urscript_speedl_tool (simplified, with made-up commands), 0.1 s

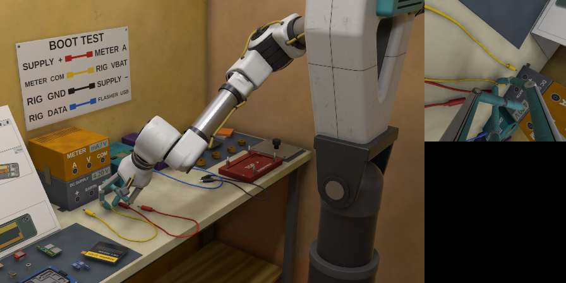R -251 631 1183, -46 80 39, -61 -60 51, 38, tips 0 53 154, 10 5 199, -10 6 199. Base. Camera 646, 0 36 93, 100 -1 0

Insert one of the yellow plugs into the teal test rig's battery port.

speedl(in_tool([-0.001, 0.010, 0.013, 0.00, 0.00, 0.00]), a=5)
rq_move(200)
set_thumb([0.000, 0.000, 0.000])
set_index([0.000, 0.000, 0.000])
set_middle([0.000, 0.000, 0.000])
set_base([0.000, 0.000, 0.00])
